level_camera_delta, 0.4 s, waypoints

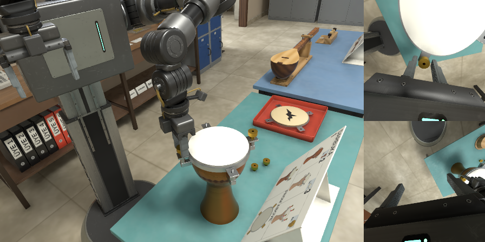R -330 235 539, 0 100 0, 80 0 60, 110. L -48 469 547, 0 100 0, 42 -1 -91, 35. Base. Camera 780, -6 57 82, 100 10 0

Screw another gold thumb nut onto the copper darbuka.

R500500500 L500500500500386501500 B500500500
